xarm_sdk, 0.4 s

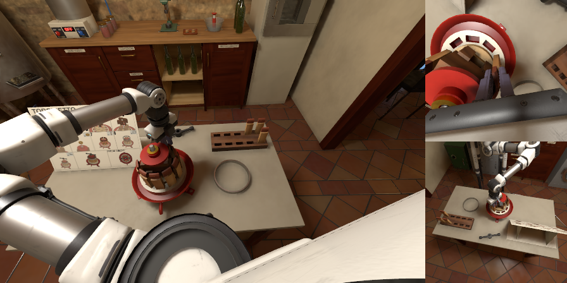R 680 11 189, -1 0 -100, 64 -77 -1, 14. Base. Camera 242 -25 694, 60 -21 -77, -33 -95 0
arm.set_servo_cartesian([679.6, 11.2, 188.6, -179.6, 0.5, 40.1])
arm.set_gripper_position(105)
base.move(0.0, 0.0, 0.0)

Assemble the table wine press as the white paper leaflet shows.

arm.set_servo_cartesian([682.1, -5.3, 247.2, -179.6, 0.6, 34.3])
arm.set_gripper_position(104)
